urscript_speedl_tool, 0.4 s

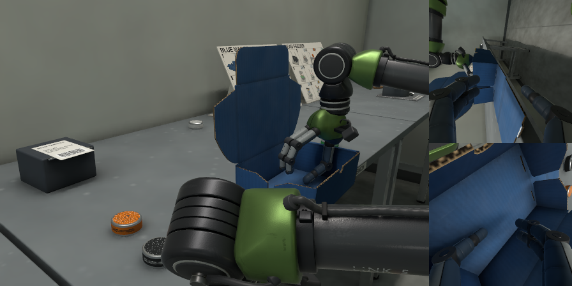R 181 283 698, -52 83 -20, -77 -56 -32, 47, tips 0 -31 145, 12 33 146, -12 33 147. L 96 296 449, 48 26 84, -13 97 -22, 70, tips 0 44 145, 12 -43 147, -12 -43 147. Base. Camera 317, 0 30 95, 100 -1 0

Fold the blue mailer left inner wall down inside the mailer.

speedl(in_tool([-0.001, 0.000, 0.001, 0.00, 0.00, 0.00]), a=5) # right
rq_move(88) # right
set_thumb([0.000, 0.000, 0.000]) # right
set_index([0.000, 0.000, 0.000]) # right
set_middle([0.000, 0.000, 0.000]) # right
speedl(in_tool([-0.002, 0.000, 0.001, 0.00, 0.00, 0.00]), a=5) # left
rq_move(113) # left
set_thumb([0.000, 0.000, 0.000]) # left
set_index([0.000, 0.000, 0.000]) # left
set_middle([0.000, 0.000, 0.000]) # left
set_base([0.000, 0.000, 0.000])
